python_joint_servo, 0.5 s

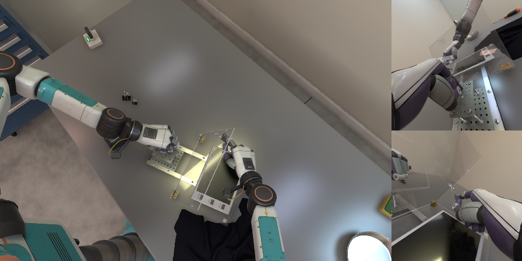R joints 74 39 -107 82 -8 18 108, 544 -24 45, -10 57 -82, 70 62 35, 0, tips 33 78 94, 29 111 116, 5 29 74, -8 26 68, -19 29 65. L joints 66 66 -100 126 19 -20 55, 409 100 70, 17 -30 -94, -66 67 -33, 0, tips 21 -44 80, 20 -40 115, 6 -36 87, -9 -31 78, -20 -32 71. Torso joints 494. Camera 362 -181 886, 18 32 -93, 76 -64 -8
right.servo_j([1.287, 0.683, -1.862, 1.435, -0.132, 0.308, 1.887])
right.gripper.move(0.000)
right.move_thumb(0.033, 0.078, 0.094)
right.move_index(0.029, 0.111, 0.116)
right.move_middle(0.005, 0.029, 0.074)
right.move_ring(-0.008, 0.026, 0.068)
right.move_little(-0.019, 0.029, 0.065)
left.servo_j([1.153, 1.146, -1.747, 2.197, 0.324, -0.343, 0.963])
left.gripper.move(0.000)
left.move_thumb(0.021, -0.044, 0.080)
left.move_index(0.020, -0.040, 0.115)
left.move_middle(0.006, -0.036, 0.087)
left.move_ring(-0.009, -0.031, 0.078)
left.move_little(-0.020, -0.032, 0.071)
torso.move(0.494)

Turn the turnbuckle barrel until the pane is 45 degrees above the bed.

right.servo_j([1.290, 0.709, -1.864, 1.466, -0.134, 0.298, 1.883])
right.move_index(0.029, 0.110, 0.116)
right.move_ring(-0.009, 0.026, 0.069)
right.move_little(-0.019, 0.029, 0.064)
left.servo_j([1.131, 1.139, -1.742, 2.181, 0.305, -0.342, 0.970])
left.move_thumb(0.021, -0.045, 0.080)
left.move_index(0.018, -0.045, 0.117)
left.move_middle(0.007, -0.037, 0.087)
left.move_little(-0.019, -0.032, 0.072)
